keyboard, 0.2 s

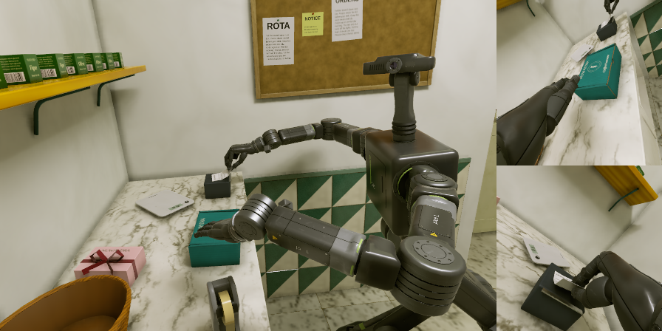R -114 488 1352, -54 84 -3, -84 -54 -4, 0, tips 14 40 124, 24 49 125, 6 52 125, -10 41 57, -21 40 52. L -76 484 692, -11 98 16, 59 19 -78, 29, tips 56 -104 74, 27 -143 97, 4 -153 102, -18 -145 98, -40 -123 85. Base. Camera 608, -2 34 94, 100 7 0

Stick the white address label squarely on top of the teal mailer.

R> a7 r28 s1 L> d9 f2 w13 q7
